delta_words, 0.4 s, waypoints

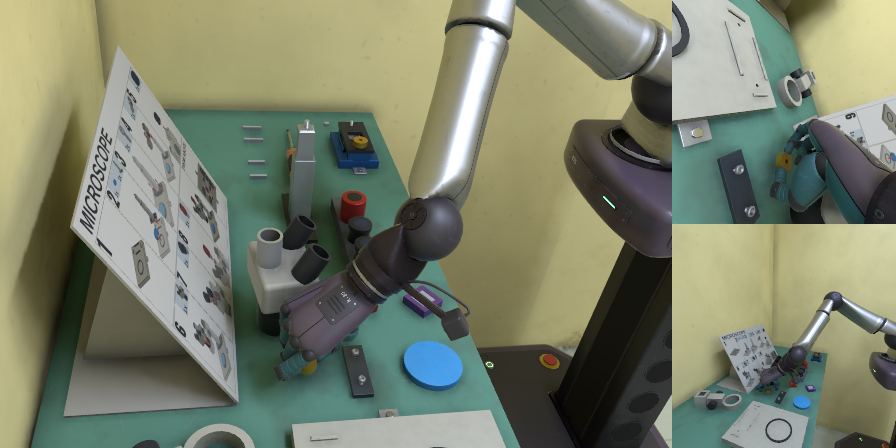R 22 623 557, -24 94 24, -74 -2 -68, 11, tips 18 28 107, 17 64 108, 6 44 65, -10 41 58, -21 41 52. Base. Camera 637, 6 59 81, 99 -10 0

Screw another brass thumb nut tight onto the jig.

R right 1 up 15 near 3 close 11t500506497i501492497m500501498r499501499l500501498 B500500500
